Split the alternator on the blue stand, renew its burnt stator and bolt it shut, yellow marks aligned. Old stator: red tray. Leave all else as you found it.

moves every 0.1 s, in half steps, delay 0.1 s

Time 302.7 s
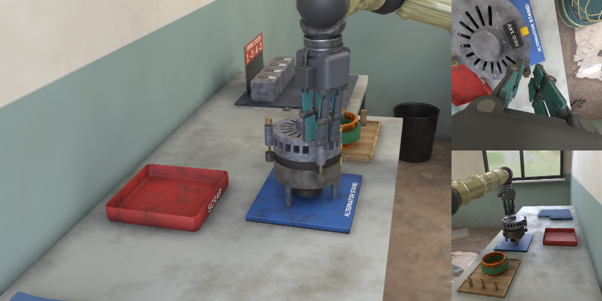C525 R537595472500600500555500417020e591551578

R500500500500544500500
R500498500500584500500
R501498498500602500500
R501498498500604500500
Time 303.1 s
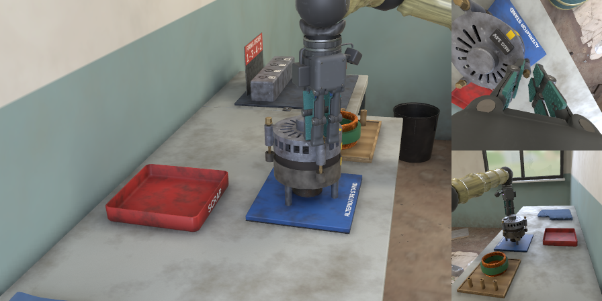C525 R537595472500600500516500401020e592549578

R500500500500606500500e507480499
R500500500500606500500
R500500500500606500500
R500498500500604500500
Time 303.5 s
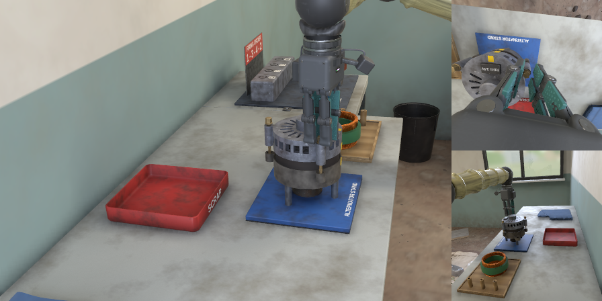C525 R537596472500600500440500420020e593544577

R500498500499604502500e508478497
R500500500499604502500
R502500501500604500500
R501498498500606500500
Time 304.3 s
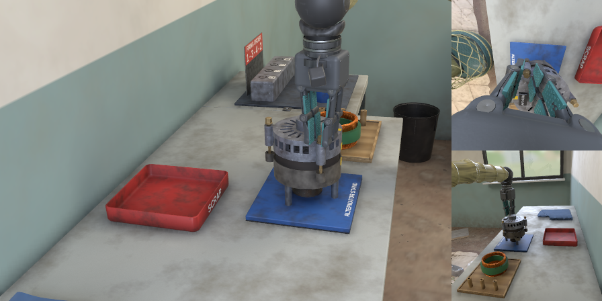C525 R537596473500600500421500561020e598531575

R500500500499606502500
R500498500500604500500
R500498500500604500500
R500498500500606500500
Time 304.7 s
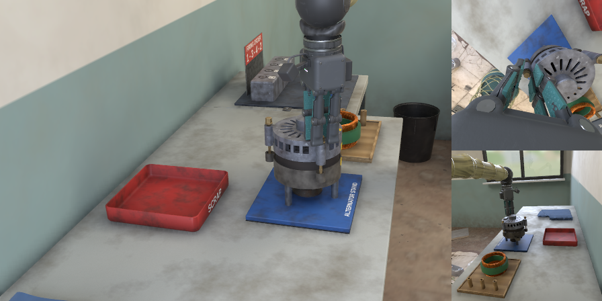C525 R537595472500600500488500599020e601524573

R503500499500606500500e516466483
R501500498500608500500
R500500500500608500500
R500498500500610500500
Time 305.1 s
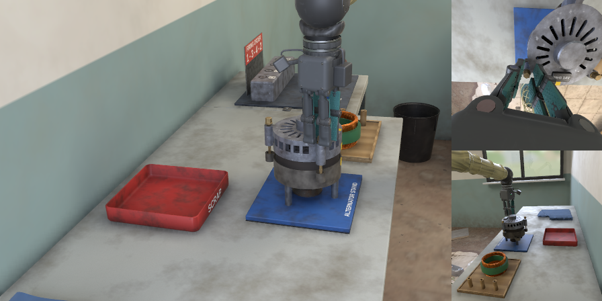C525 R537596472500600500564500577020e604516569

R501498498500606500500
R500498500500588500500
R500500500502564501500e511476483
R500500500502534501500
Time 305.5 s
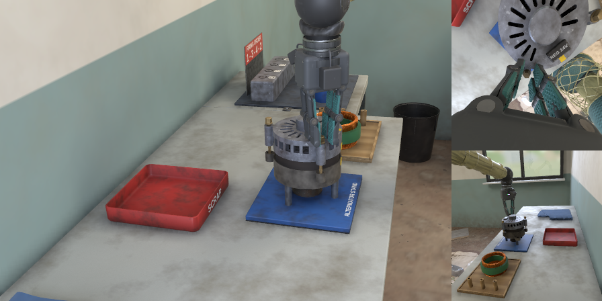C525 R537595472500600500599500515020e609506563

R500500500500510500500
hold
hold
R501498498500500500480
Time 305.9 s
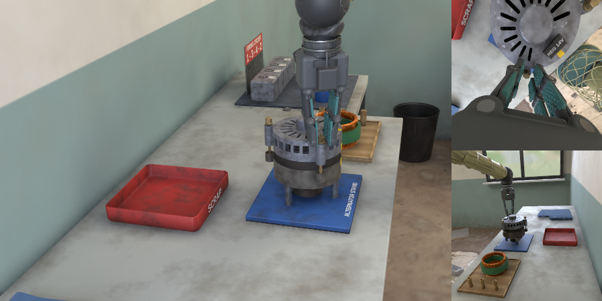C525 R537595473500600500600500506020e609505562

hold
hold
hold
R500500500500492500500
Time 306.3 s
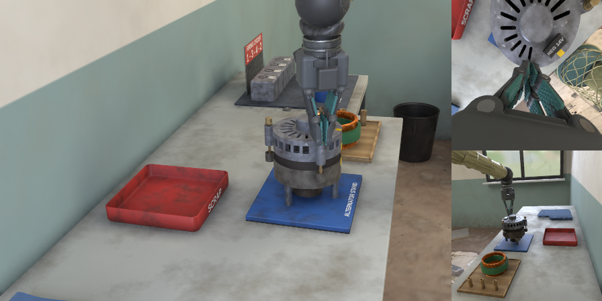C525 R537595472500600500600500506004e609505562

R500500500500452500500
R500500500500412500500
R500500500500394500500
R500500500500388500500
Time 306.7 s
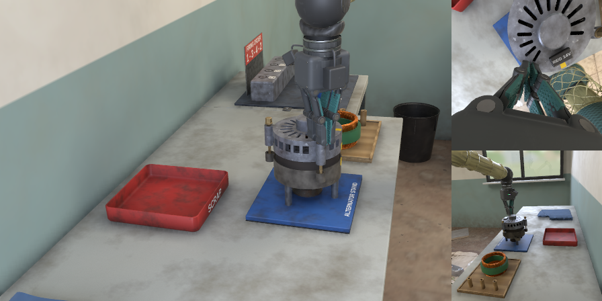C525 R537595472500600500588500548003e607509565

R500498500500390500500
R500498500498394499500
R501498498500394500500
R501498498500396500500
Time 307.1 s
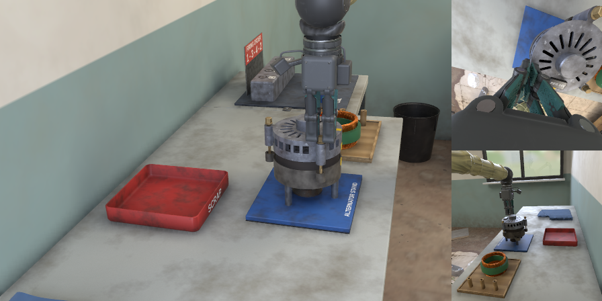C525 R537595472500600500524500597003e603518570

R501498498500396500500
R500498500500394500500e484542517
R500498500500394500500
R500498500498396499500
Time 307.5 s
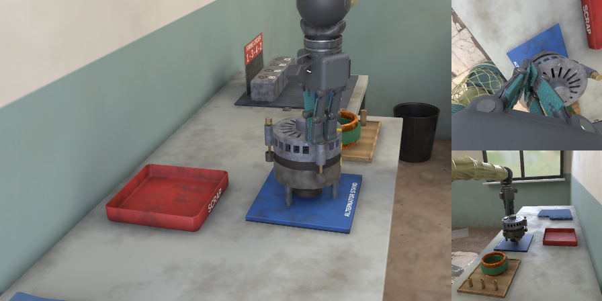C525 R537595473499600500448499585003e600526574

R501498498501394498500
R501498498500394500500
R501498498500394500500
R501498498500396500500
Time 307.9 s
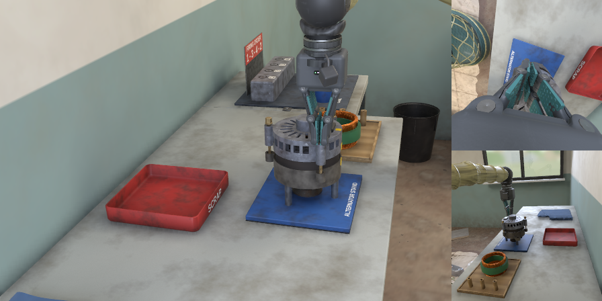C525 R537595473500600500405500532003e597533576

R501498498500396500500e487534507
R501498498500394500500
R501498498500394500500
R501498498500394500500
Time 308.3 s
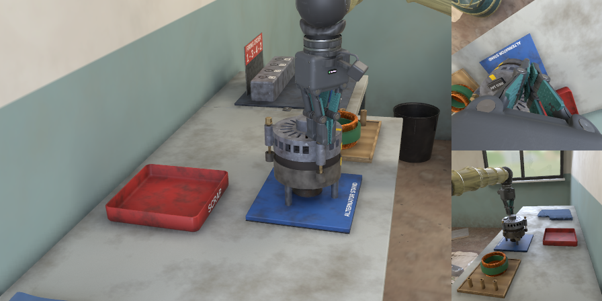C525 R537595473500600500416500446003e595540577

R501498498500394500500
R501498498500396500500
R501498498500396500500e490528502
R501498498500394500500
